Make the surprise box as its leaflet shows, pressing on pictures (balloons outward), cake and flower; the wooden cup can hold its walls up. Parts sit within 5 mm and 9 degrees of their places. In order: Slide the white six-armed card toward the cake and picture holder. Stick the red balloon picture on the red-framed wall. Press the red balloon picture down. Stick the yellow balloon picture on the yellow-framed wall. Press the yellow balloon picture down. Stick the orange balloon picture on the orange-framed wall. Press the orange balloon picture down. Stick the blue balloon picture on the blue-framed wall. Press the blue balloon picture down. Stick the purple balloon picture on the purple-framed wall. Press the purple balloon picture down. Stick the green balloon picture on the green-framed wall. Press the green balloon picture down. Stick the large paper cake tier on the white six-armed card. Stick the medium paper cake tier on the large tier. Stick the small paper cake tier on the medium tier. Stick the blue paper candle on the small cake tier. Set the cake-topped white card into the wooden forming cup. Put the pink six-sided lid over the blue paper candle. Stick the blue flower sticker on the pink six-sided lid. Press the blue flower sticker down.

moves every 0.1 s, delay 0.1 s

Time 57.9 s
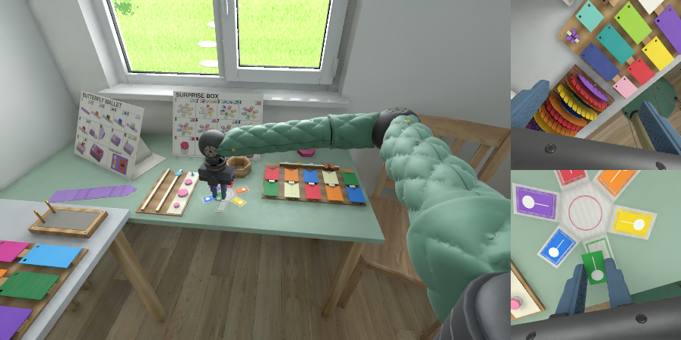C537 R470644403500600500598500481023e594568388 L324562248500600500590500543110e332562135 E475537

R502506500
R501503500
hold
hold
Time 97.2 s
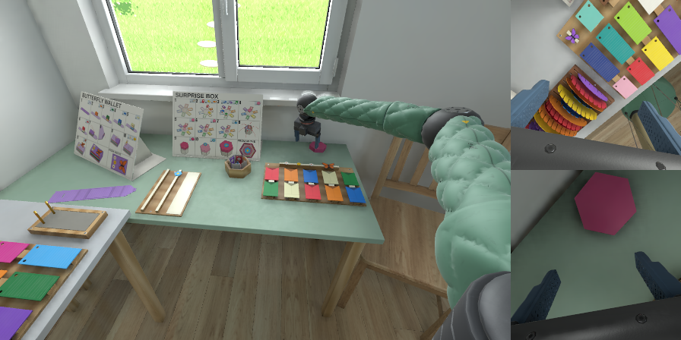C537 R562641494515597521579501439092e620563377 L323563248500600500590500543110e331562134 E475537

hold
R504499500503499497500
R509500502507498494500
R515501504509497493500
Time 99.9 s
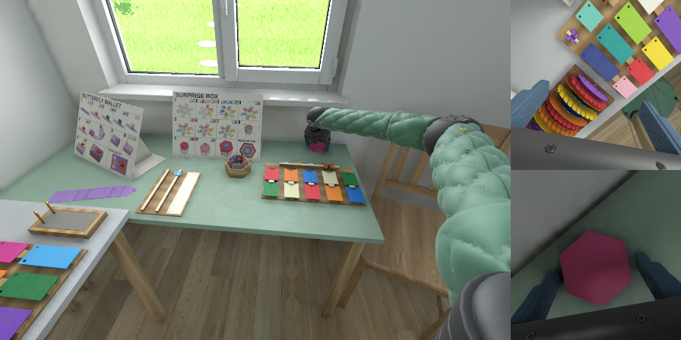C537 R579652504523590537584500446092e622568375 L323563248500600500590500543110e331562134 E475537

hold
hold
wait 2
R500498500500500500495
R500496500
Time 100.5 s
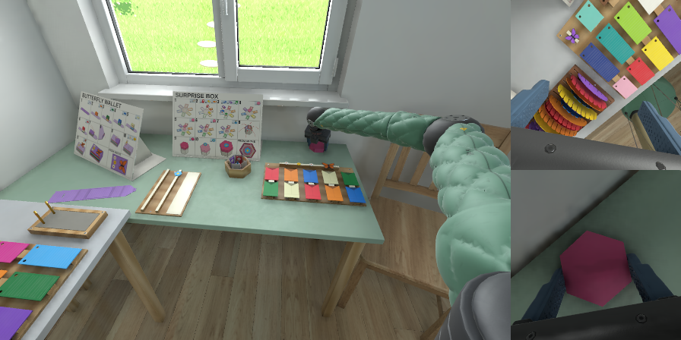C537 R579652504523590537584500446073e622567375 L323563248500600500590500543110e331562134 E475537

R500493498
R497491494
R491490489
R481487481
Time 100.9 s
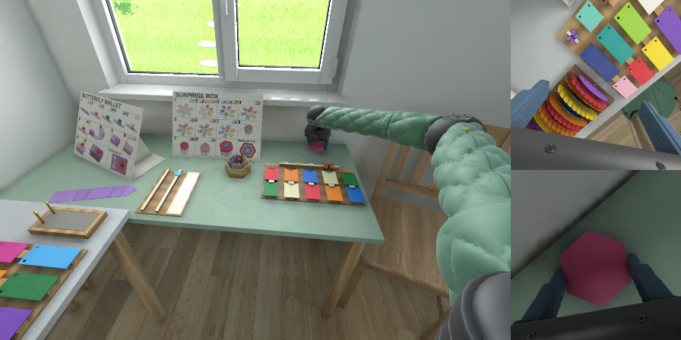C537 R579650503523590537584500446072e623567375 L323563248500600500590500543110e331562134 E475537

R473483472500501500500
R468479467e504490499
R465476466
R463477466
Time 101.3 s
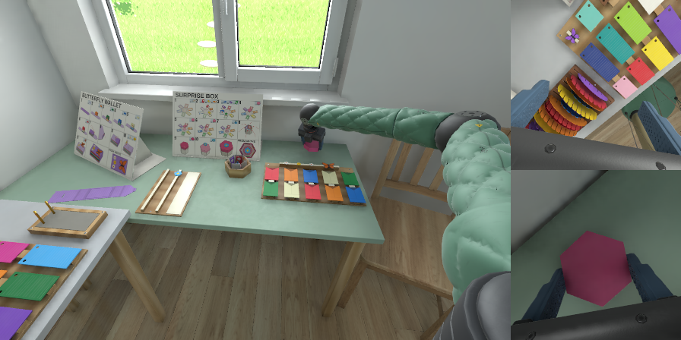C537 R566641490524590537584500446072e628561372 L323562248500600500590500543110e331562134 E475537

R463478467499501500500
R462482470
R460485471500501500500
R460491473
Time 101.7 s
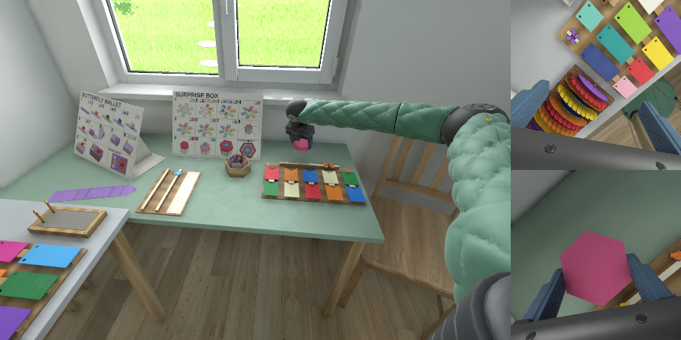C537 R551633478524590537584500445072e628559373 L323562248500600500590500543110e331562135 E475537

R458495475e480498512
R456498478499501500500
R456498480
R455500482
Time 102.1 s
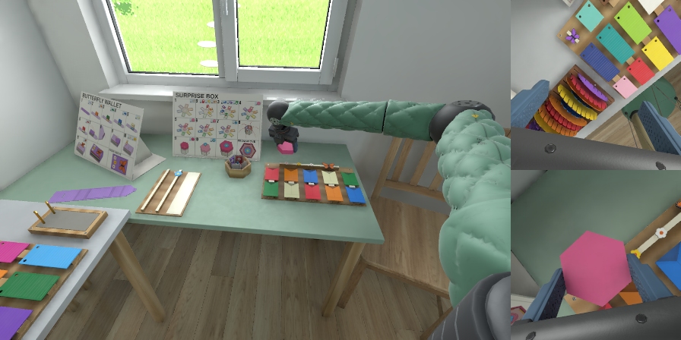C537 R533632468525590536583500444072e621559377 L323563248500600500590500543110e331562134 E475537

R454499485
R454499487500501500500
R452499488
R452498490e459500516
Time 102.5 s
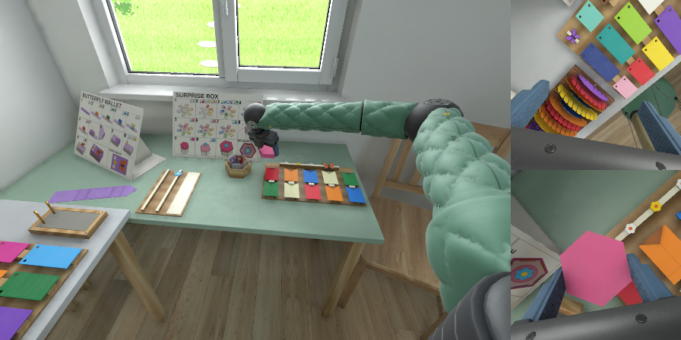C537 R513632461525590536582499443072e609560383 L323563248500600500590500543110e331562134 E475537

R453498493
R455498494
R460499494500501501500
R471499496
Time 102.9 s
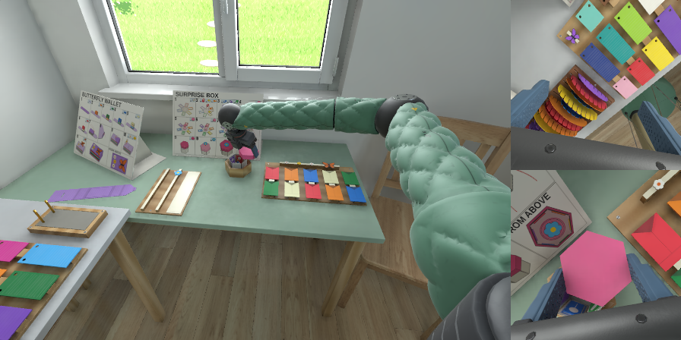C537 R492631457526590536582499443072e593560389 L324562248500600500590500543110e332562135 E475537

R483499497
R493498499
R499498500
hold
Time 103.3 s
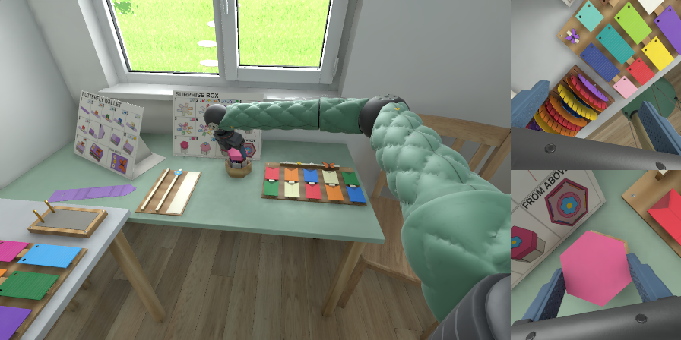C537 R482631456525590535582500442072e585560390 L324562248500600500590500543110e332562135 E475537

R501499499
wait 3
R502499499
hold
hold
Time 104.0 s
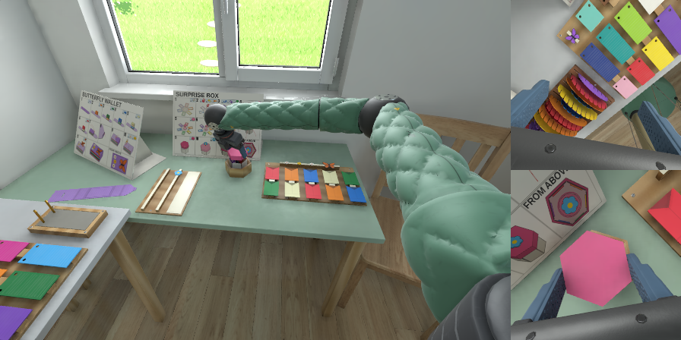C537 R482631456525590535582500442072e585560390 L324562248500600500590500543110e332562135 E475537

hold
R501499500501500499500
R500501499502500496500
R499502498503501495500
R498502498503501495500
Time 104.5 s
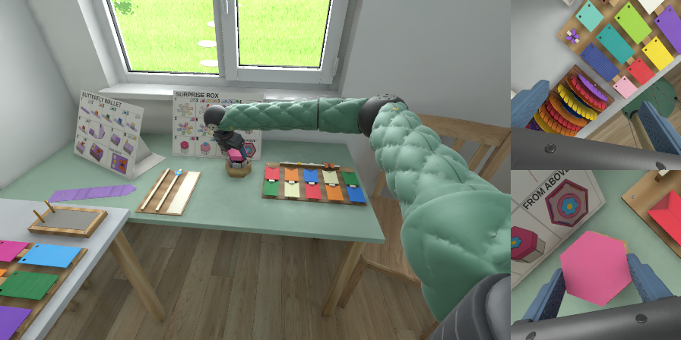C537 R482632456528589537582499442072e584560391 L324562248500600500590500543110e331562135 E475537

R499502499502500495500
R501502499502500495500
R501503499502500495500
R501503499
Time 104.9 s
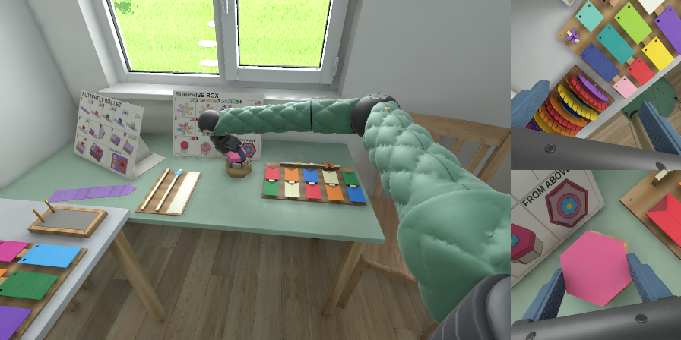C537 R482633455535585540581494441072e580560391 L324562248500600500590500543110e332562135 E475537

R501501500
R504500501
R506499501500500501500
R505500501499500504500
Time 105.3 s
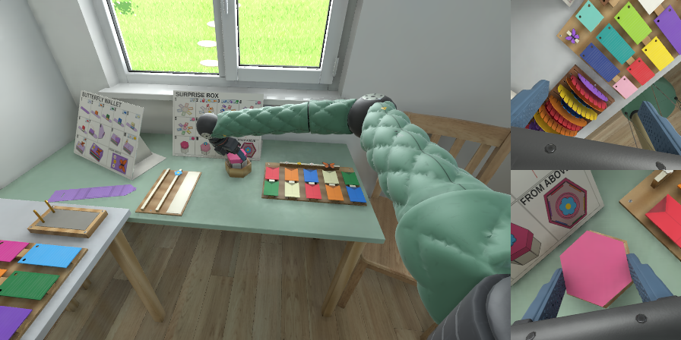C537 R482634456537584540581493441072e578560392 L324562248500600500590500543110e332562135 E475537

R502501500497500507500
R501503500496500509500
R501503500496500508500
R501503499498500505500
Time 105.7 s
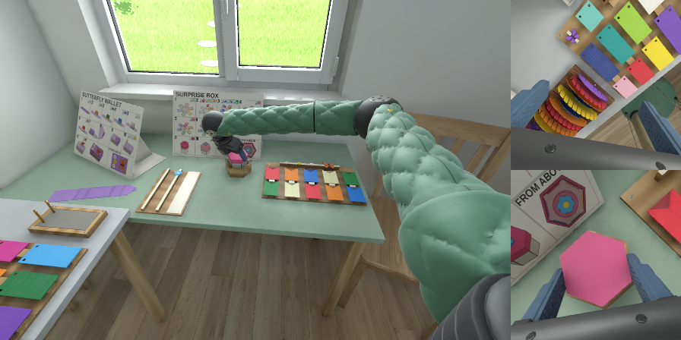C537 R483635456529588537581498441072e583562391 L324562248500600500590500543110e332562135 E475537

R500504499
R500505499
R500504499
R501504499
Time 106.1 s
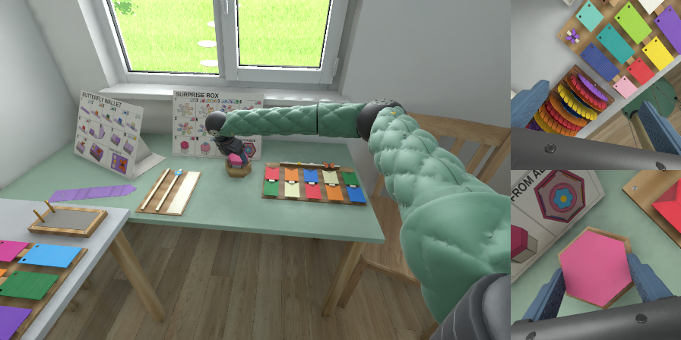C537 R483638456526590536581500441072e584563390 L324562248500600500590500543110e332562135 E475537

R501504499
R501503500
hold
hold
